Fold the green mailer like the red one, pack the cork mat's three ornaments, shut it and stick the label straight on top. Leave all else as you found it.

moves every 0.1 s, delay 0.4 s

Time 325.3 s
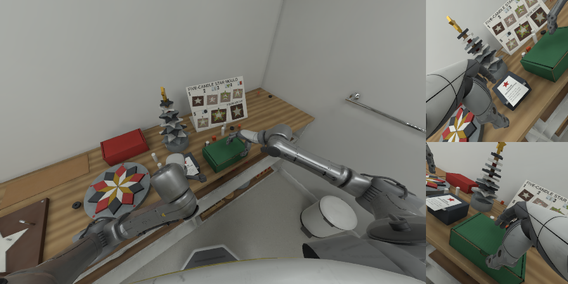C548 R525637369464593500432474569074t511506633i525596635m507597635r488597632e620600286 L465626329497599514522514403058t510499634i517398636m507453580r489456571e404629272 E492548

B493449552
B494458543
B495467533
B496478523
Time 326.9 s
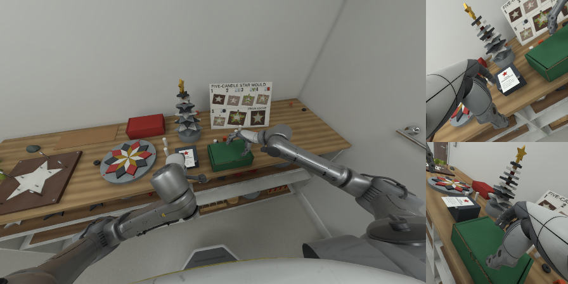C548 R525637368464593500433474569074t511506633i525596635m507597635r488597632e622600288 L465626328497599514522514403058t510499634i517398636m507453580r489456571e405629269 E492548

E508509
hold
hold
hold
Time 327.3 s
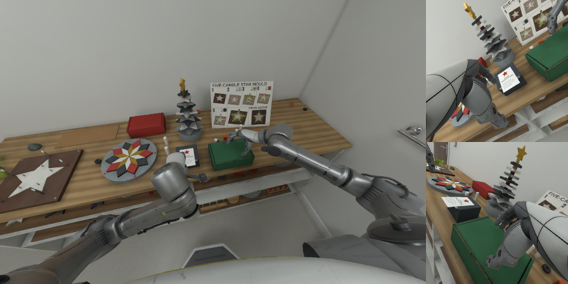C548 R527637368464593500433474570074t511506633i525596635m507597635r488597632e623600287 L466625329497599514521514403058t510499634i517398636m507453580r489456571e406629270 E492548

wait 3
L499500503502500500500i499501500
L499500507505500501500t501496500i500505500
L499501508506500501500t501493500i500508500
L499501509506501501500t502490500i500510500
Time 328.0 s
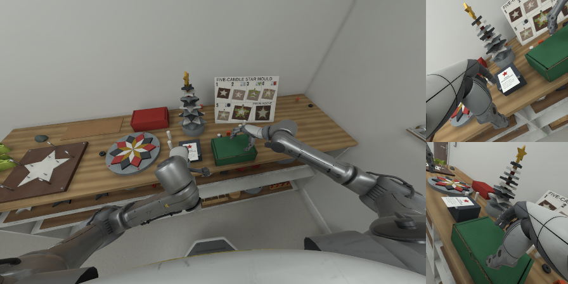C550 R530636368464593501435474571074t511506633i525596635m507597635r488597632e624599285 L468625330497599514519514403058t510499634i517398636m507453580r489456571e407628273 E494550

L499501509506501501500t502490500i500510500
L499501508506500501500t502490500i500511500
L499501508506500500500t502490500i500510500
L499501508506501500500i500505500
